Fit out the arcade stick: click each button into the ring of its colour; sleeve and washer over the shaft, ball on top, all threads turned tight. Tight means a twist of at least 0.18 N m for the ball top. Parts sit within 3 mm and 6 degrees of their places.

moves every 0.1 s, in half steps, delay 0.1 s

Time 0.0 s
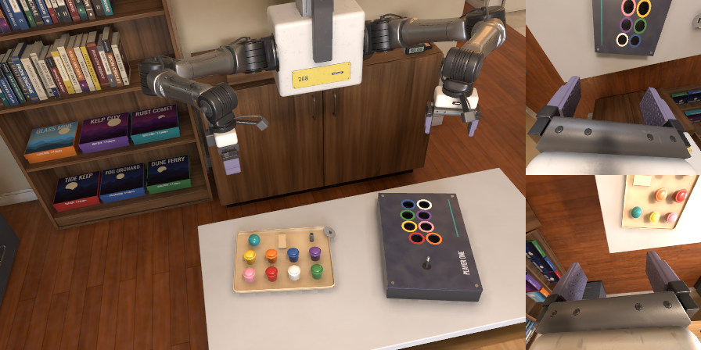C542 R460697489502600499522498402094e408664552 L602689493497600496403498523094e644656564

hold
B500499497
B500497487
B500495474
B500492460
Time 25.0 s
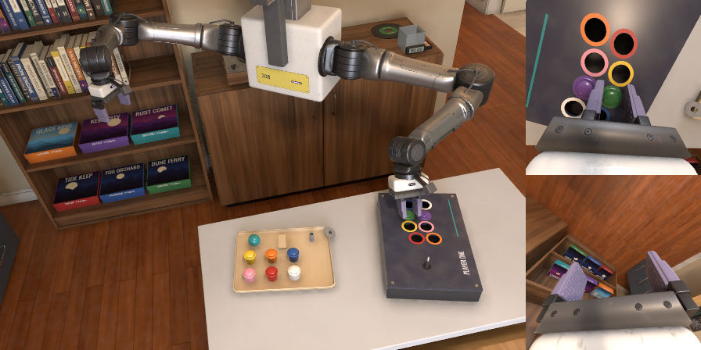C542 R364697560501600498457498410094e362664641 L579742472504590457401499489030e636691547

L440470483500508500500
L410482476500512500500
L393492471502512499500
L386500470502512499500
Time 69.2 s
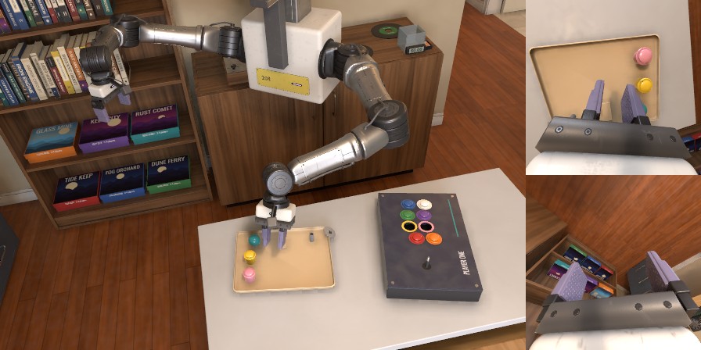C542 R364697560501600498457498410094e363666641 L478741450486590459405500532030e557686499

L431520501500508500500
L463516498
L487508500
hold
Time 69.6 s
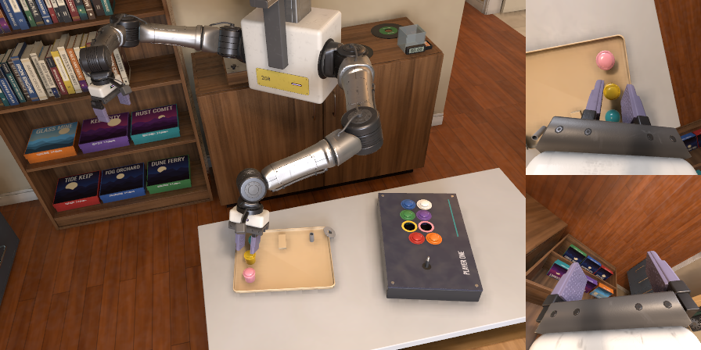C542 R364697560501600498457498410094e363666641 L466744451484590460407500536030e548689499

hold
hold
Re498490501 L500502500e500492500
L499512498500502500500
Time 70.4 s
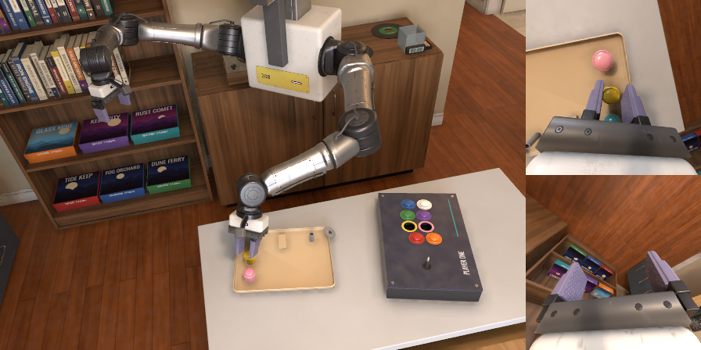C542 R364697560501600498457498410094e362664641 L465749451484590460407500537030e547690499

hold
L500502500
L500502500500500500482
hold
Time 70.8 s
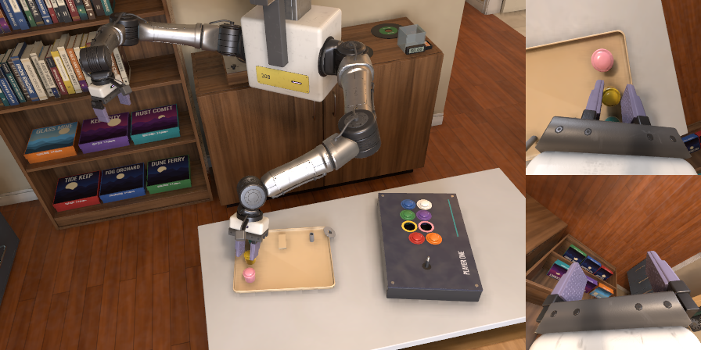C542 R364697560501600498457498410094e362664641 L465751450484590460407500537030e547691499

hold
hold
hold
hold
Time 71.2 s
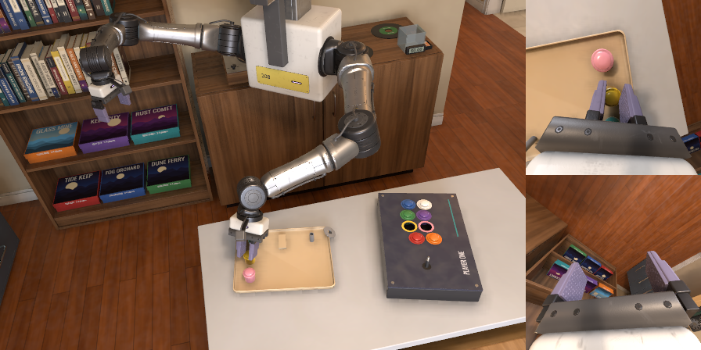C542 R364697560501600498457498410094e362664641 L465751450484590460407500537023e547691499

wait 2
L504484500
L512468501500498500500
L539458502500494500500
L568462506500492500500
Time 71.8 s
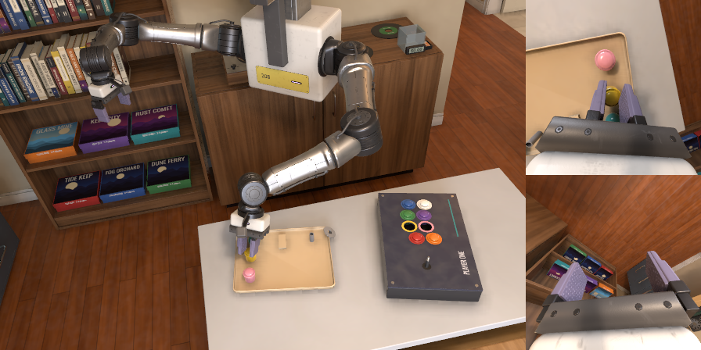C542 R364697560501600498457498410094e362664641 L468745451484590459407500536023e550688499

L594468508500490500500
L606474509500490500500
L610480509500488500500
L611482511500488500500e599482519
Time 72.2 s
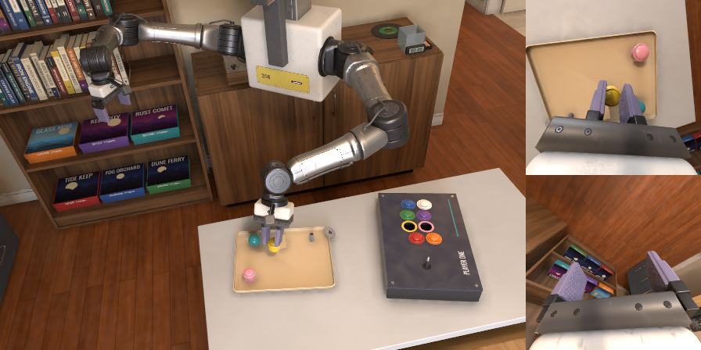C542 R364697560501600498457498410094e362664641 L489740453487590458404500528023e571685500

L611486511502488499500
L611488511502488499500
L613488510502488499500
L613488510500488500500
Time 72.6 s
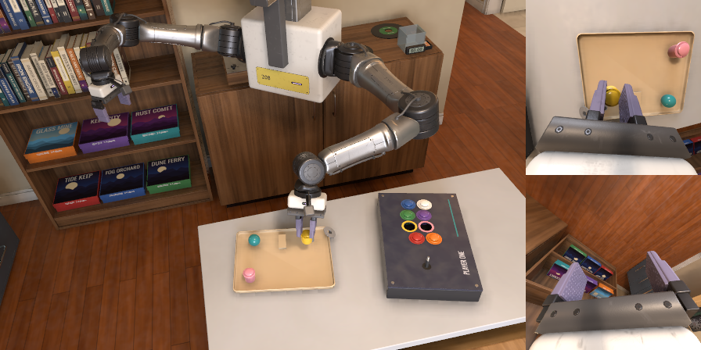C542 R364697560501600498457498410094e363665641 L515736455491590457402500519023e591683506

L613490510500488500500
L611490511500490500500
L611488511500490500500e580500551
L611488511500488500500
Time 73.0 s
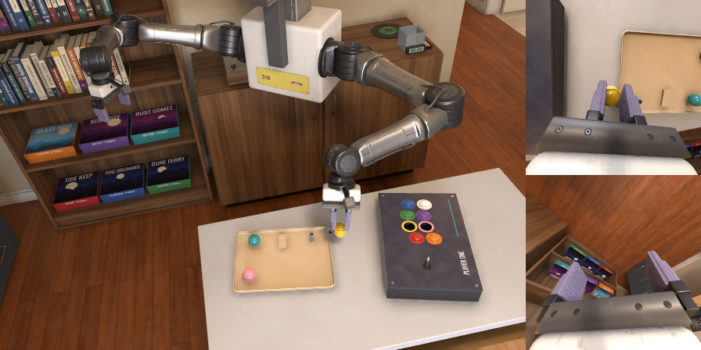C542 R364697560501600498457498410094e362665641 L535734457494590457401499513023e609684516

L613488510502488499500
L613492510502488499500
L611490511500488500500
L610494509500488500500
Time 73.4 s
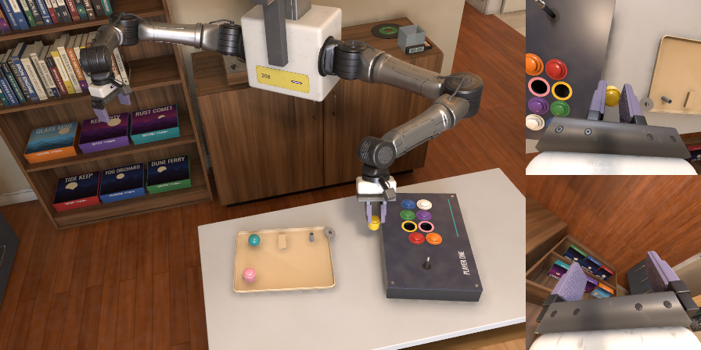C542 R364697560501600498457498410094e362664641 L558732459498590457400499504023e624686529

L604500510500490500500
L592508509500490500500
L562516507
L530522503499496498500
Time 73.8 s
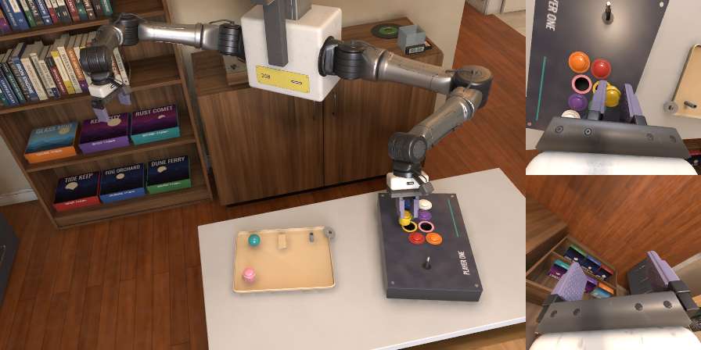C542 R364697560501600498457498410094e362664641 L576733461500590457400499498023e633688541

L509516500
hold
hold
hold
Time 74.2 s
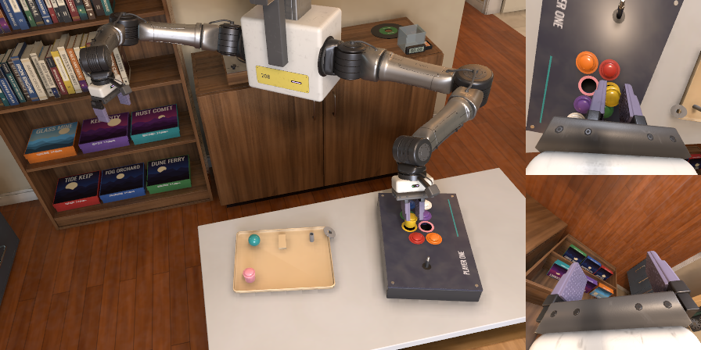C542 R364697560501600498457498410094e362664641 L578736461501590456400500497023e633689541

hold
hold
L500506500
L500514500
L500522500
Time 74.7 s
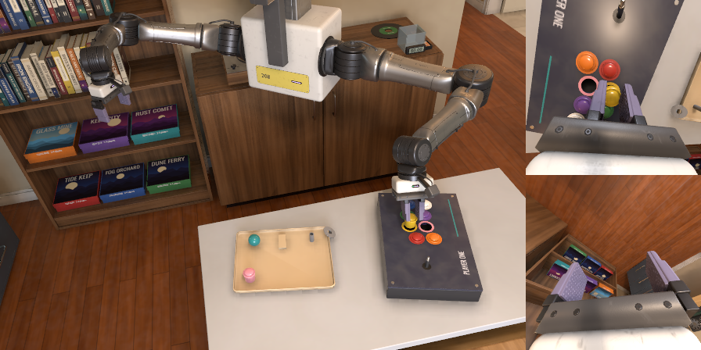C542 R364697560501600498457498410094e362664641 L578737461501590456400500497023e633689541

L500526500
L500528500
L501528502
L500524500
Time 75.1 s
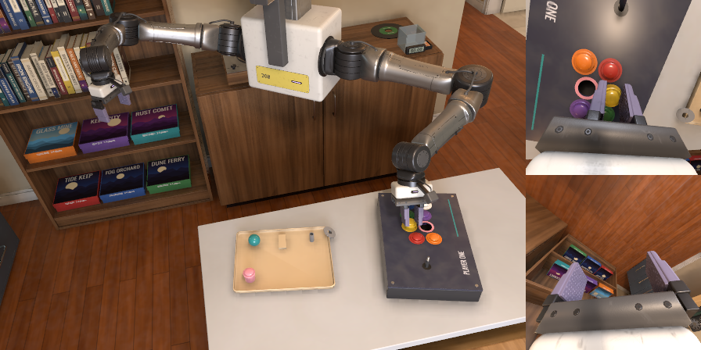C542 R364697560501600498457498410094e362664641 L578743462501590456400500497023e633689541

L500518500
hold
hold
hold
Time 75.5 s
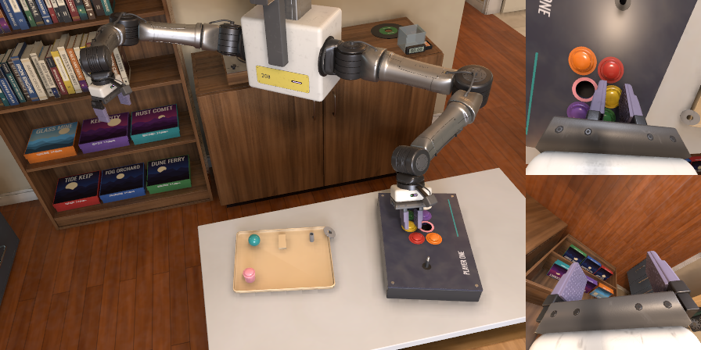C542 R364697560501600498457498410094e362664641 L578744462501590456400500497023e632689540

L500514500
L498524501
L499532503
L499538503
L499538503
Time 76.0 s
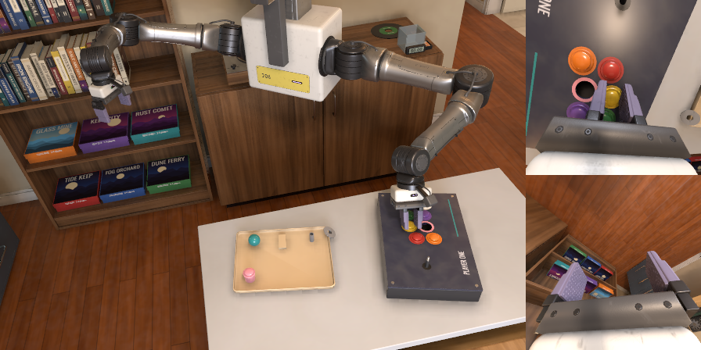C542 R365697559501600498457498410094e362664641 L578745462501590456400500497023e633689541

L499532503
L498514501
L499498498
L499494498
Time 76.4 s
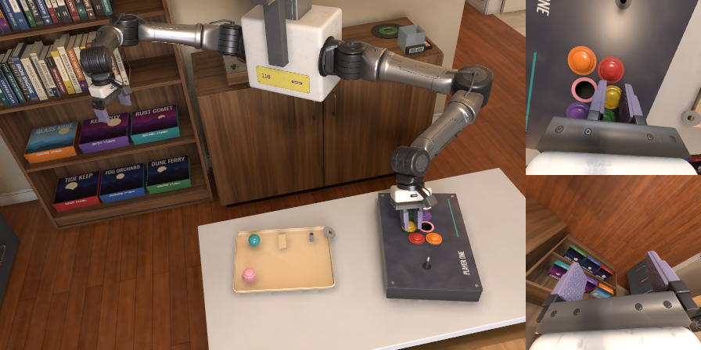C542 R364697560501600498457499410094e362664641 L578745462501590456400500497023e633689540

L499492498
hold
hold
L499500498
hold
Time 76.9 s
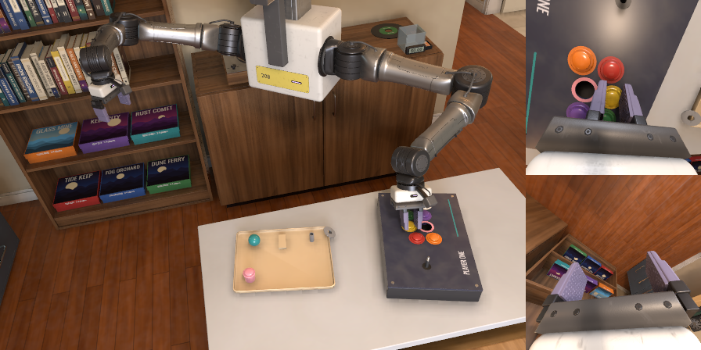C542 R364697560501600498457498410094e362664641 L578745462501590456400500497023e632689540

hold
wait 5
L499500498500500500510
L499500498500500500507
hold
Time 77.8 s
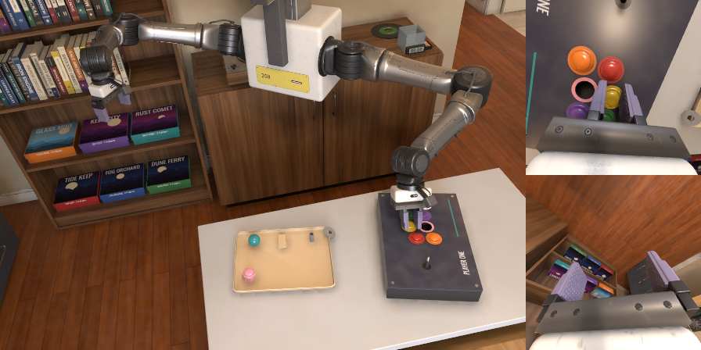C542 R364697560501600498457498410094e362664641 L578745462501590456400500497023e632689540

hold
hold
L501490502
L498472501
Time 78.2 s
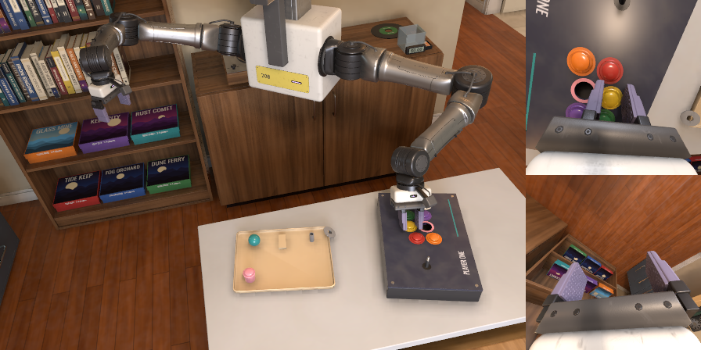C542 R364697560501600498457498410094e362664641 L577743462501590456400500497030e632689540

L479462495500502500500
L452466489500504500500
L421478482500508500500
L403488477500508500500
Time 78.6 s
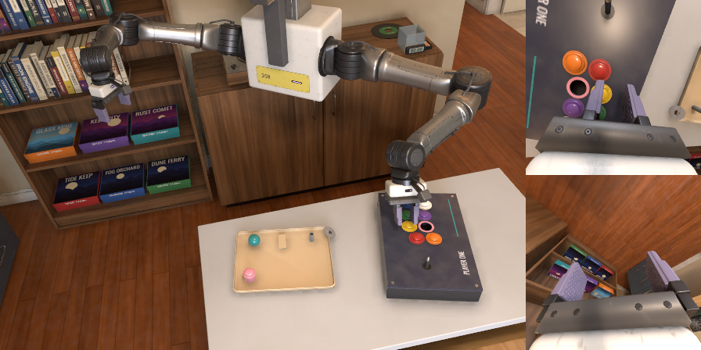C542 R364697560501600498457498410094e362664641 L569737460500590456400500500030e629688535

L393494474500510500500
L391500475500510500500
L389502476500510500500
L389504476500510500500e422492439
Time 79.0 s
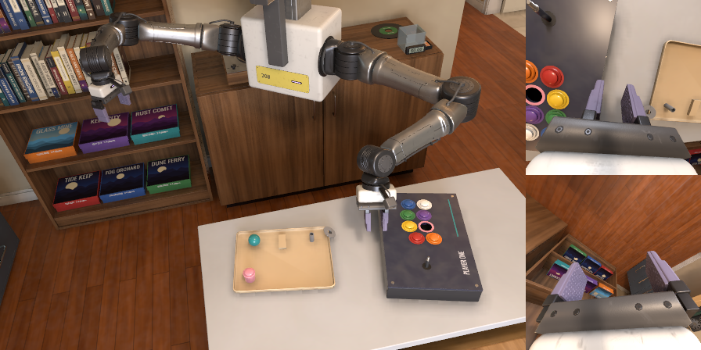C542 R364697560501600498457498410094e362664641 L544737454497590457400500508030e615687521

L391504475498510501500e418492441
L391506475498510501500e417496446
L391506475500510500500e412496450
L391506475500510500500
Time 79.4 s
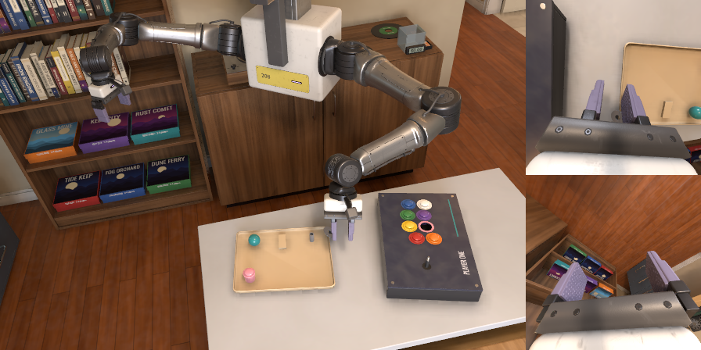C542 R364697560501600498457499410094e362664641 L524738449494590457401500514030e597686509

L391504475498510501500
L392506476498510501500
L392506476498510501500
L391506475500510500500
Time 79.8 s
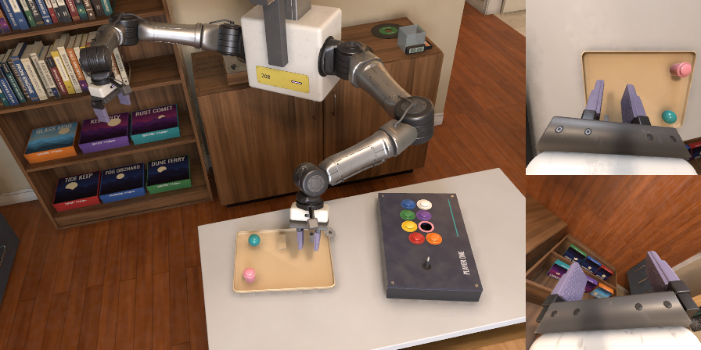C542 R364697560501600498457498410094e362664641 L499740443490590457402500522030e578687502

L391508475500510500500
L391506475498510501500
L393510476498510501500
L397512478498510501500
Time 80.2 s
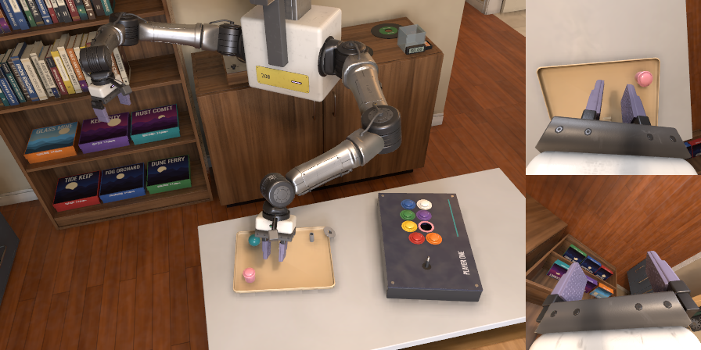C542 R364697560501600498457498410094e362664641 L479741439487590457404500528030e555689499

L414516481500508500500
L439516486
L469514491498502501500
L489506496498502501500
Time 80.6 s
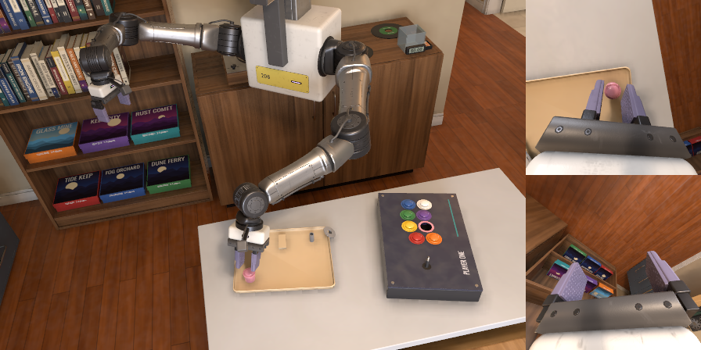C542 R364697560501600498457498410094e362664641 L465744436486589458405500532030e540693500

hold
hold
hold
L502512499
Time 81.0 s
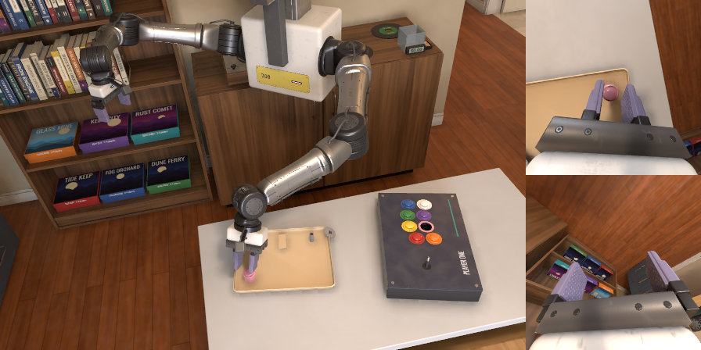C542 R364697560501600498457498410094e362664641 L465744436485589458405500532030e540693500

L503524496
L502530499
L500526500
L500516500
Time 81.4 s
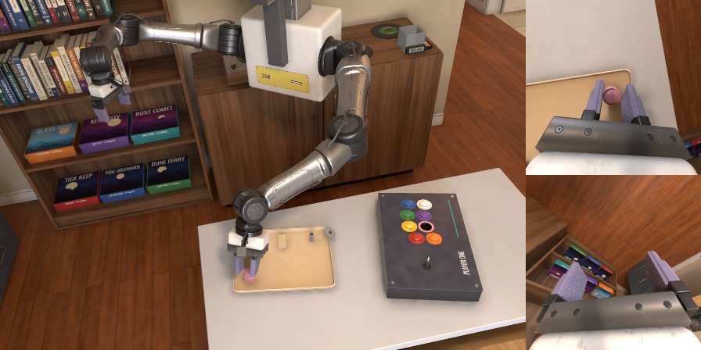C542 R364697560501600498457498410094e362664641 L466749435485589458405500532030e539695500

L500508500
hold
L500502500
L500500500499500498482
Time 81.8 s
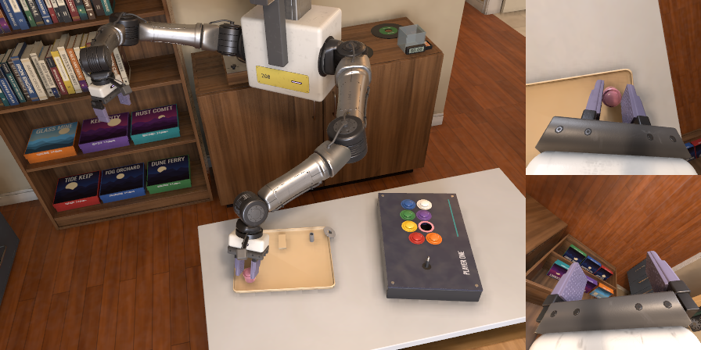C542 R364697560501600498457498410094e362664641 L466750435485589458405500532030e539696500

hold
L500500500500500500500
hold
hold
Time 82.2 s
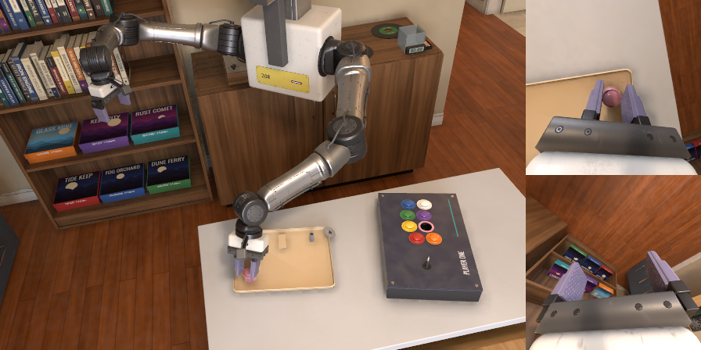C542 R364697560501600498457498410094e362664641 L466751435486589458405500532024e539696500

hold
hold
hold
hold
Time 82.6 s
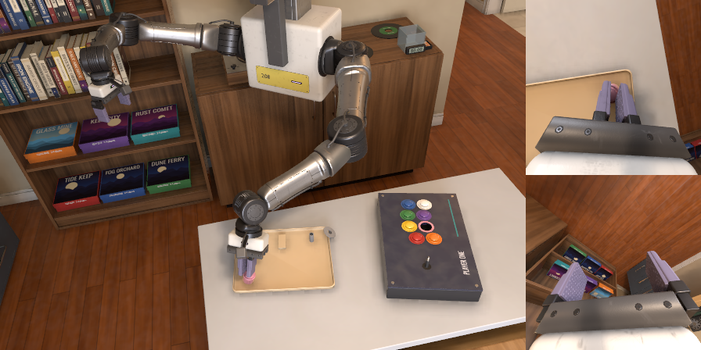C542 R364697559501600498457498410094e362664641 L466749435486589457405500532012e539695500

hold
hold
L502508499
L501500502
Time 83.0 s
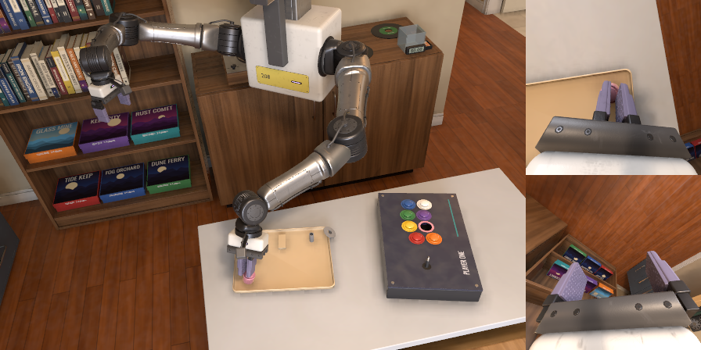C542 R364697560501600498457498410094e362664641 L465749435486589458405500532012e539695500

hold
hold
hold
hold
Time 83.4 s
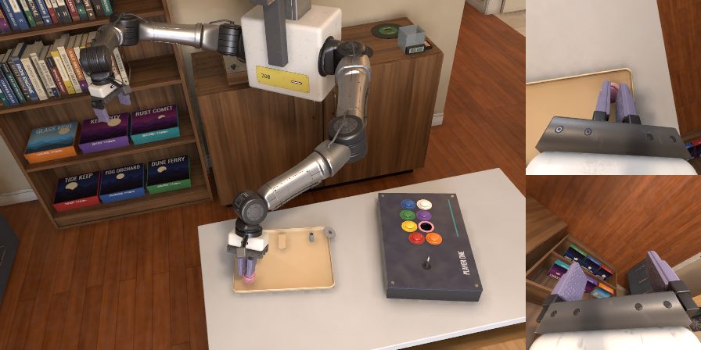C542 R364697560501600498457498410094e362664641 L466749435486589458405500532012e539695500

hold
L500498500
L500496500500500500508
L500490500
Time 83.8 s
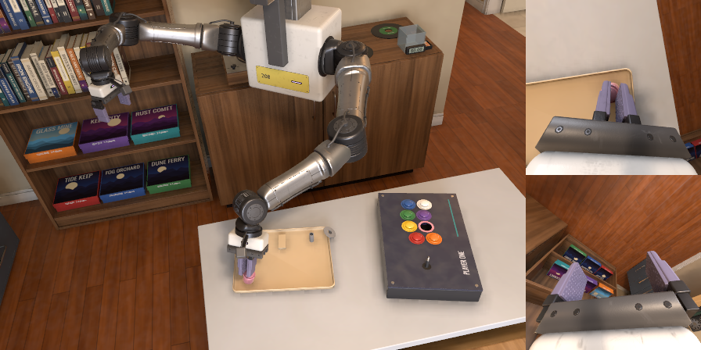C542 R364697560501600498457498410094e362664641 L466749435486589458405500532012e539695500

L500486500500500500518
L500482500
L500484500
L500488500
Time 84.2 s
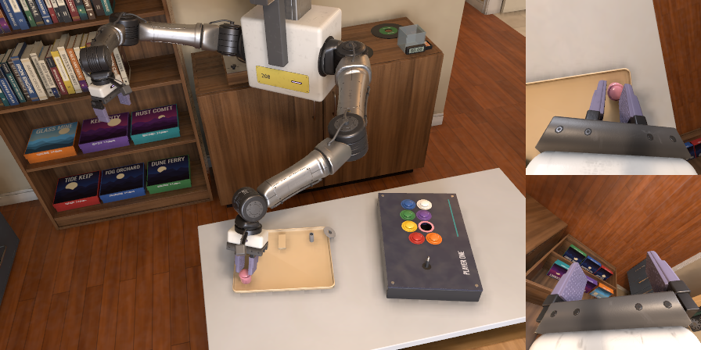C542 R364697560501600498457498410094e362664641 L466746435486589458405500532030e540694500

L500494500
hold
hold
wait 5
L500486500
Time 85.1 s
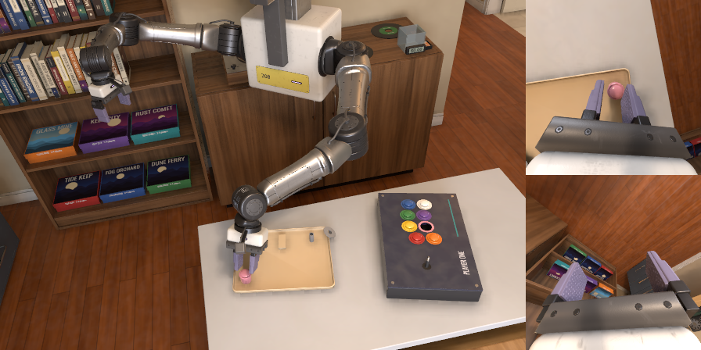C542 R364697560501600498457498410094e362664641 L466745435486589458405500532030e540693500

L497474499
L492476497
L485494497
L486514498500502500500
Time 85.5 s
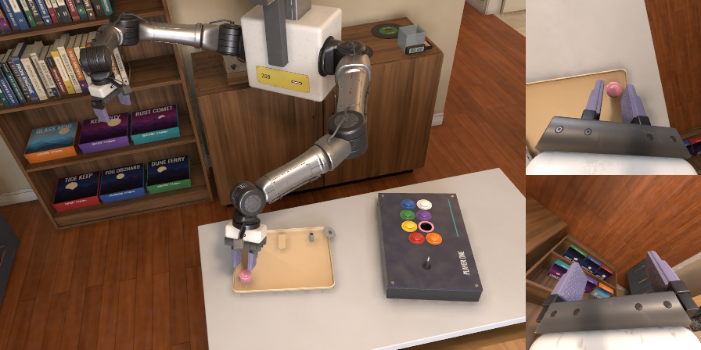C542 R364697560501600498457498410094e362664641 L464741435486589458405500532030e538692500

L490524498
L496520497
hold
hold
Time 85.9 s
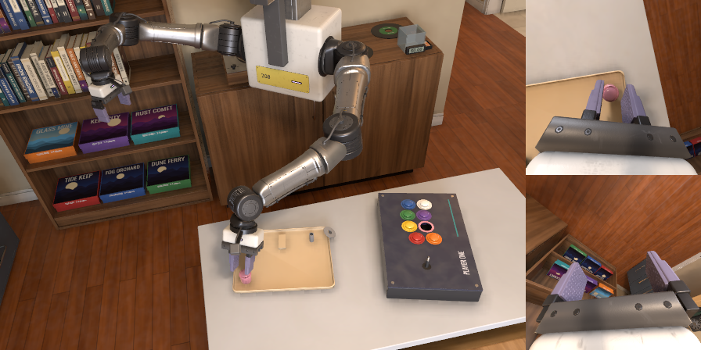C542 R364697560501600498457498410094e362664641 L463745435485589458406500533030e536694501

hold
hold
L500512500
L500522500
L501528502
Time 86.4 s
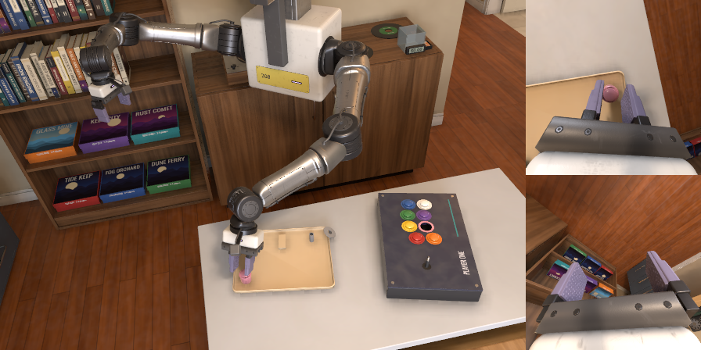C542 R364697560501600498457498410094e362664641 L463747435485589458406500533030e536695501

L500524500
L500516500
L500508500
L500504500
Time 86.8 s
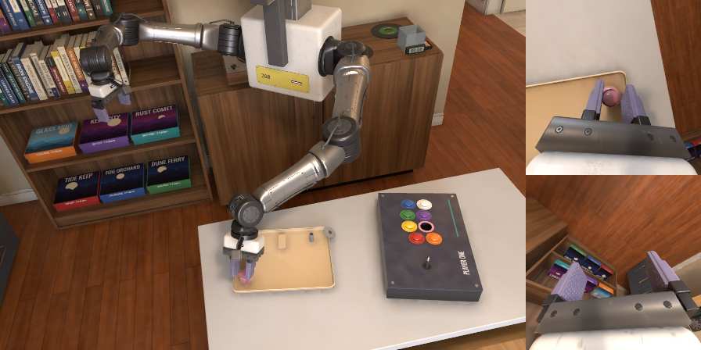C542 R364697560501600498457498410094e362664641 L463751435485589458406500533030e535697501

hold
L500500500500500500482
hold
hold
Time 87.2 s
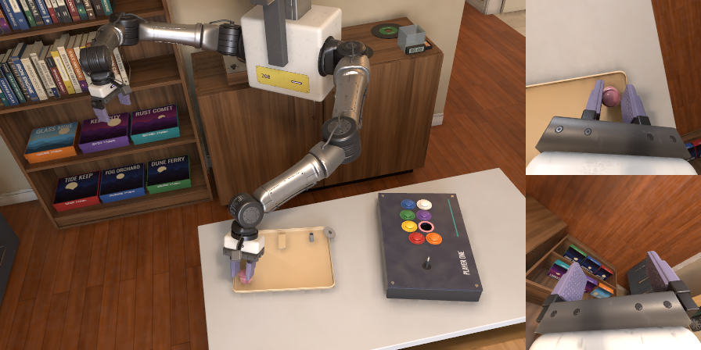C542 R364697560501600498457498410094e362664641 L463751435485589458406500533025e535697501

hold
hold
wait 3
L504484500
L513470503500498500500
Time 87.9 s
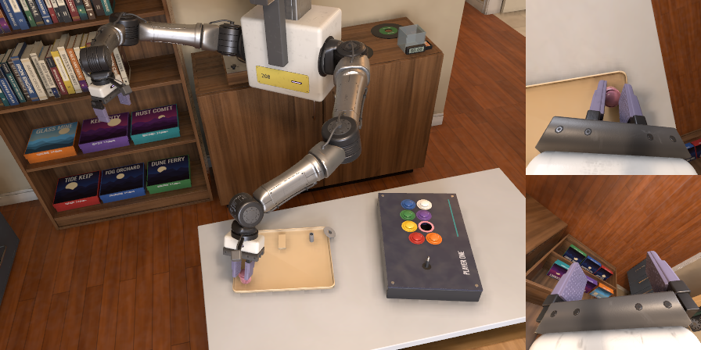C542 R364697560501600498457498410094e362664641 L463750435485589458406500533023e536696501

L539460507500494500500
L572462513500492500500
L598466517500490500500
L610474523500490500500
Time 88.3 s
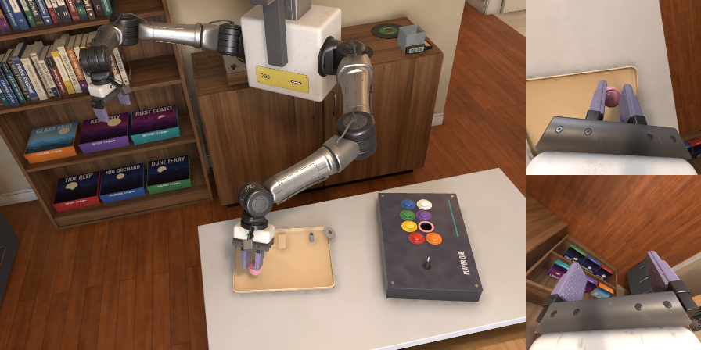C542 R364697560501600498457498410094e362664641 L476742437487589456404500528023e551691499

L613480524502488499500
L613486524502488499500
L613488524503488501500
L615488523500490500500e607486522
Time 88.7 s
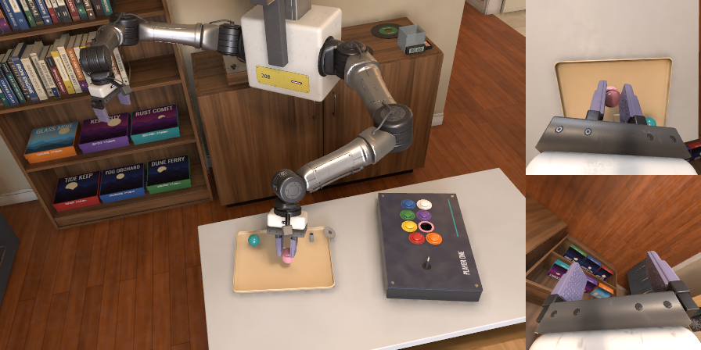C542 R364697560501600498457498410094e362664641 L498739442491589456402500520023e574689501

L616488522500490500500
L615490523502488499500
L615492523502488499500
L613490524500488500500
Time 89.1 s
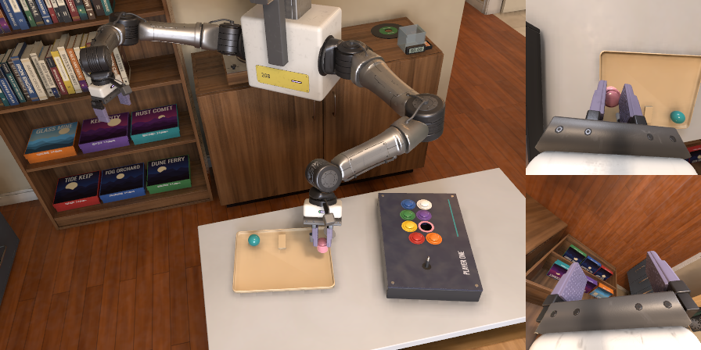C542 R364697560501600498457498410094e362664641 L522736447494589455401500512023e595687508

L613488524500490500500
L613488524500490500500
L615488523502488499500
L615490523502488499500
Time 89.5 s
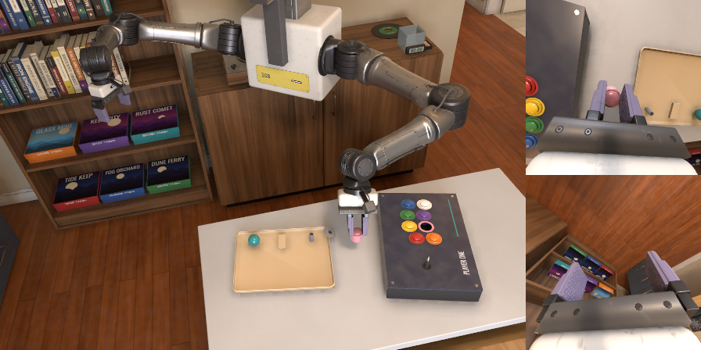C542 R364697560501600498457498410094e362664641 L545734452498589455400500505023e613687519

L613490524500488500500
L613492524500490500500
L613492524500490500500
L612494522500488500500
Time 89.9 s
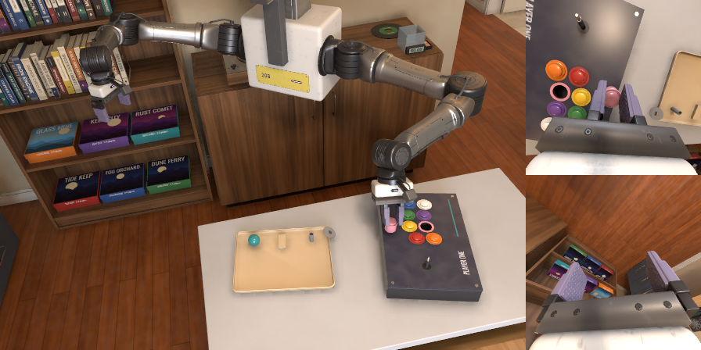C542 R364697560501600498457498410094e362664641 L569732457501589455400500497023e627687533

L607500522500488500500
L595508519502490499500e539508559
L564518512e524510539
L532522506500496500500e513506521
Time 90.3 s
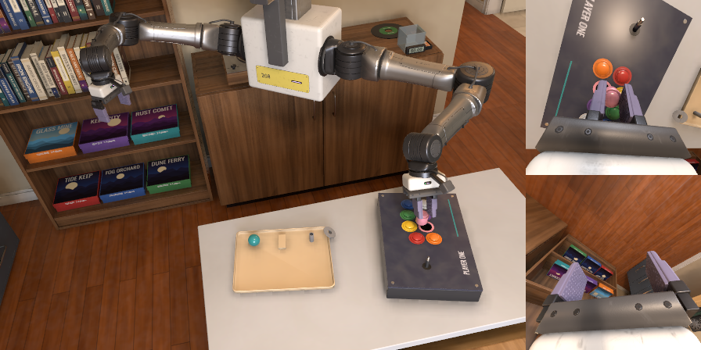C542 R364697560501600498457499410094e362665641 L588734460504590456400500490023e636689545

L510514502e502500508
L503506501e499500503
Le498500501
hold
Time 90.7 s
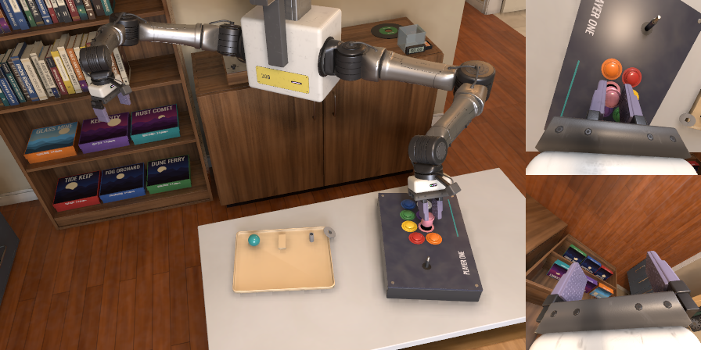C542 R364697560501600498457498410094e362664641 L589736461505590456401500489023e636689546

hold
hold
L499508498
L499514498
L499522498
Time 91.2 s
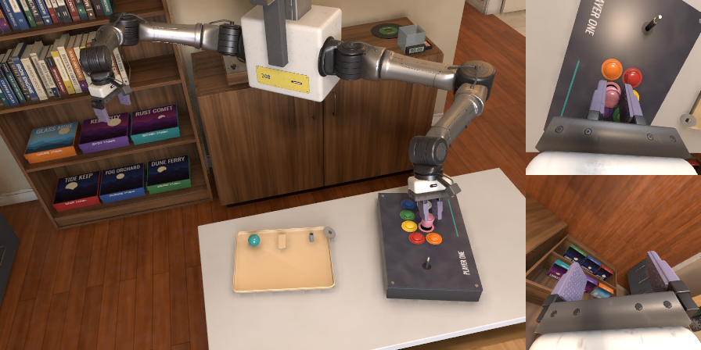C542 R364697560501600498457498410094e362664641 L589737460504589456401500489023e636689546

L500526500
L500528500
L500526500
L500522500
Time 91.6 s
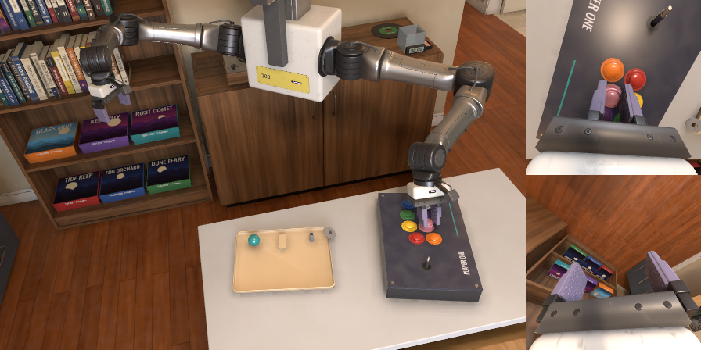C542 R364697560501600498457498410094e362664641 L589743460504589456401500489023e636689545

L500518500
L500510500
hold
hold
L499514503
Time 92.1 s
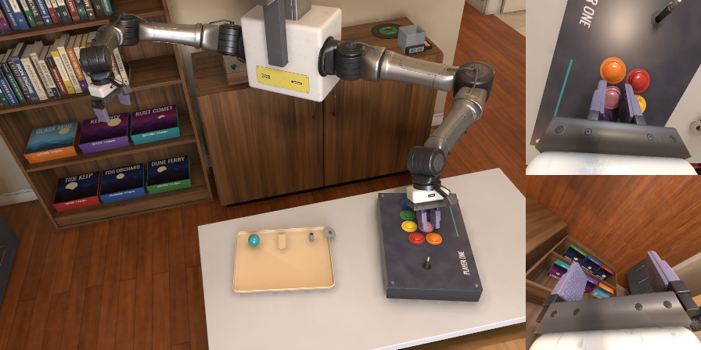C542 R364697560501600498457498410094e362664641 L589744460504589455401500489023e635689545

L499526503
L499532503
L499538503
hold
